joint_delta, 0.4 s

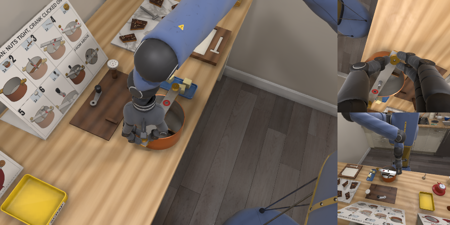R joints 112 10 -107 102 -73 18 154, 694 105 115, 0 0 -100, 89 46 0, 15, tips 0 -20 176, 15 17 178, -15 17 177. Torso joints 655. Camera 467 454 901, 22 -50 -84, -86 -50 7

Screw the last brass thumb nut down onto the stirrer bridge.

R502500497500503502500515t500490500i500511500m500510500
